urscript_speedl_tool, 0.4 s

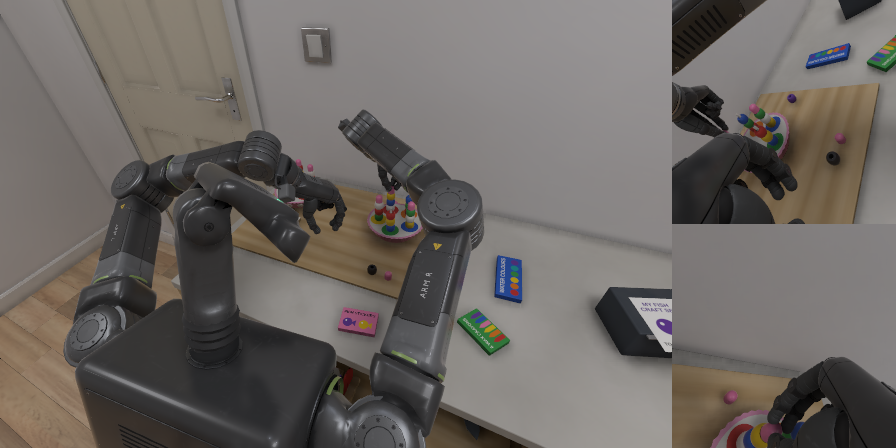R 118 512 768, 0 100 1, 83 -1 55, 5, tips 14 36 124, 24 56 125, 6 56 125, -10 40 64, -21 39 57. L -56 483 578, 0 100 0, -93 0 -37, 25, tips 15 -27 125, 24 -66 126, 6 -66 125, -10 -40 66, -21 -39 60. Base. Camera 1403, -4 64 77, 100 7 0

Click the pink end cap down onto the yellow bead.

speedl(in_tool([0.001, 0.001, -0.005, 0.00, 0.00, 0.00]), a=5) # right
rq_move(255) # right
set_thumb([-0.001, -0.005, 0.001]) # right
set_index([0.000, 0.000, 0.000]) # right
set_middle([0.000, 0.002, 0.001]) # right
set_ring([0.000, 0.002, -0.005]) # right
set_little([0.000, 0.000, 0.000]) # right
speedl(in_tool([0.000, 0.000, 0.000, 0.00, 0.00, 0.00]), a=5) # left
rq_move(189) # left
set_thumb([0.000, 0.000, 0.000]) # left
set_index([0.000, 0.000, 0.000]) # left
set_middle([0.000, 0.000, 0.000]) # left
set_ring([0.000, 0.000, 0.000]) # left
set_little([0.000, 0.000, 0.000]) # left
set_base([0.000, 0.000, 0.000])
